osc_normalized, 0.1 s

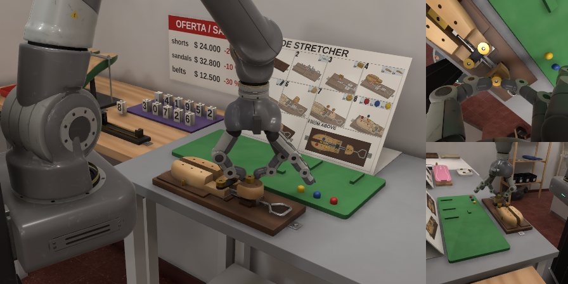R 446 -19 73, 0 0 -100, 86 -51 0, 14, tips 0 -21 158, 30 119 162, 0 17 160, -30 117 163. Camera -159 -745 547, 53 75 -39, 82 -57 1

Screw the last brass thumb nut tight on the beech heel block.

[-0.005, 0.003, 0.002, 0.009, -0.005, -0.255, 1.00, 0.000, 0.016, -0.003, 0.000, 0.007, -0.012, 0.000, -0.010, -0.003, 0.000, -0.014, 0.009]
